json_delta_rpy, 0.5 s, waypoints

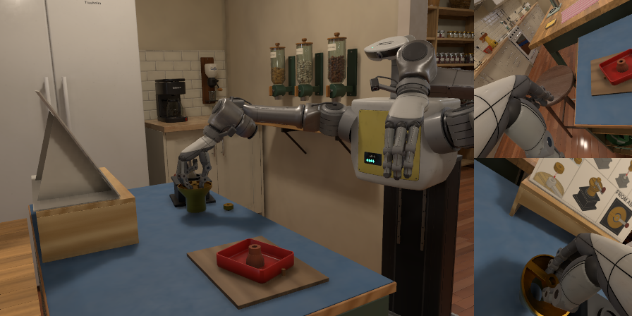R 669 -306 91, -1 0 -100, 90 -44 0, 17, tips 16 34 134, 25 68 135, 7 66 135, -11 45 62. L 559 272 212, 0 0 -100, -94 -35 0, 104, tips 9 10 133, 25 -112 135, 6 -113 135, -11 -113 131. Base. Camera 1326 688 390, -63 -76 -18, -77 64 -4

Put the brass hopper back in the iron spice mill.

{"right": {"position": {"x": 0.2, "y": -0.6, "z": 15.2}, "rotation": {"roll": 0.0, "pitch": -0.1, "yaw": 0.0}, "grip": 0.01, "thumb": {"thumb_x": 2.0, "thumb_y": 25.9, "thumb_z": -10.0}, "index": {"index_x": -2.1, "index_y": -13.9, "index_z": -4.9}, "middle": {"middle_x": -0.6, "middle_y": -12.8, "middle_z": -6.0}, "ring": {"ring_x": 0.0, "ring_y": 2.4, "ring_z": -1.7}}, "left": {"position": {"x": -0.1, "y": 0.1, "z": -0.1}}, "base": {"forward": -0.1, "left": 0.0, "turn_left": 0.0}}
